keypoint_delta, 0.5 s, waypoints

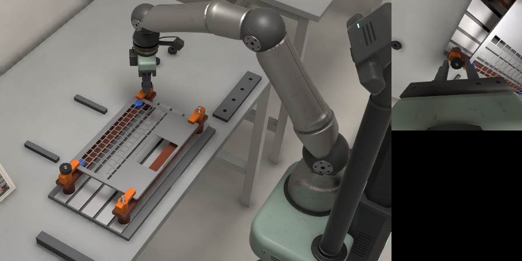R -75 1249 1351, 0 100 0, 11 0 -99, 39. Base. Camera 1349, 4 73 68, 100 -5 0

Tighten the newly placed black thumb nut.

R500500500451500460551500542 B500500500
